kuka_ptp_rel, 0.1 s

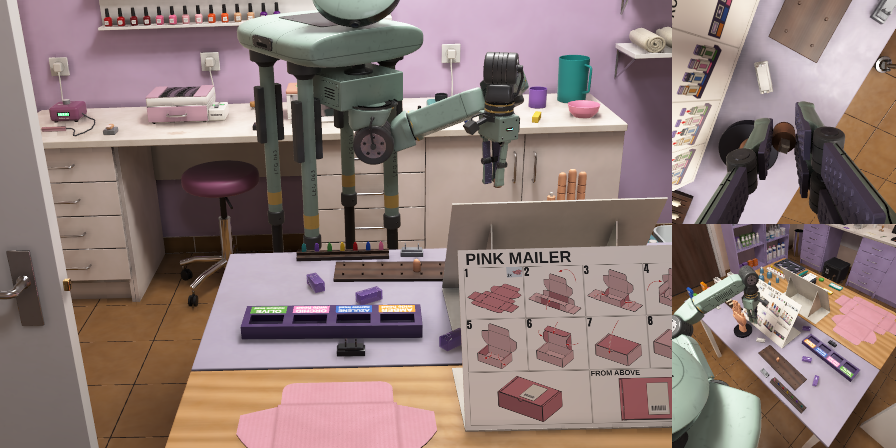R joints -55 110 67 96 67 109 49, 691 22 235, 0 -1 -100, -99 13 0, 17. Torso joints 599. Base. Camera 1973 -1147 830, -80 47 -38, 52 86 -4

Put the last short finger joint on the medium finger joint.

PTP_REL {A1 0.28, A2 0.25, A3 0.19, A4 -4.28, A5 1.21, A6 1.21, A7 4.84}
GRIP(0.0)
